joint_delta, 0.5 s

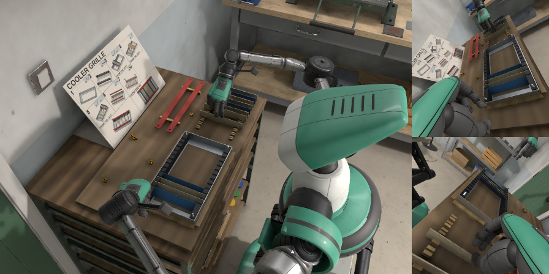R joints 87 75 -71 97 127 -81 -70, 463 -284 76, 0 10 -100, -1 100 10, 8, tips 15 36 124, 24 58 125, 6 58 125, -10 40 66, -22 39 60. L joints 125 73 -94 100 128 -78 -41, 471 257 200, 0 -6 -100, -33 94 -6, 12, tips 15 -28 124, 15 -66 126, 7 -44 74, -10 -40 66, -21 -39 60. Torso joints 202. Base. Camera 121 662 1080, 26 -61 -75, -91 -40 1

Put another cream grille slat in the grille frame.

R498501500499495500495501t500500500i500500500m500500500r500500499l500500500 L500500500500500500500501t500500500i500500500m500500500r500500500l500500500 B500500500
